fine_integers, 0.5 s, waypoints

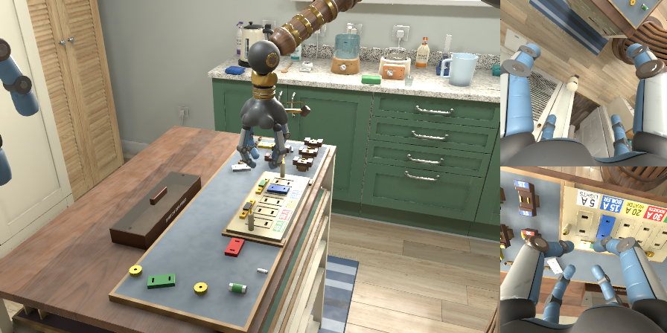R 603 -264 109, 0 0 -100, 43 91 0, 58, tips 0 -39 179, 38 0 179, 0 39 179, -38 0 179. L 522 553 511, 0 0 -100, 0 -100 0, 195, tips 0 110 179, 110 0 179, 0 -110 179, -110 0 179. Base. Camera 92 719 664, 44 -77 -46, -87 -48 -2
60255,-26371,10901,-6843,-30658,-16,5753,0,-3853,17895,3834,-19,17903,19,3860,17895,-3811,-29,17903,52182,55280,51052,-31400,5,21,19540,0,10975,17883,10986,0,17877,0,-10984,17878,-10984,0,17878,0,0,0

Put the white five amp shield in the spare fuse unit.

70030,-31702,8601,-3178,-31215,8,5773,0,-3805,17894,3810,-19,17896,16,3875,17890,-3829,-28,17900,52262,55231,51000,-31413,5,33,19540,0,10979,17881,10986,0,17877,0,-10987,17877,-10986,0,17877,4,8,-4
